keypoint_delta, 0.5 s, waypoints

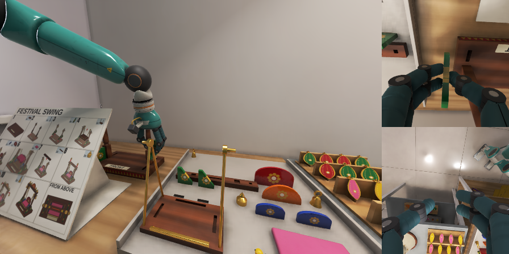R 466 -42 -207, 0 100 2, -100 0 9, 29, tips 0 -24 145, 12 23 146, -12 23 147. L -134 167 430, 5 96 26, -96 -2 26, 2, tips 0 11 145, 12 -9 146, -12 -9 146. Base. Head 46 11. Camera 285, 0 20 98, 100 0 0

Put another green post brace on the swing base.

R500500500504500499495500500t500500500i500500500m500500500 L460516514511501497503499499t500481490i500515493m500516493 B500500500 E499500
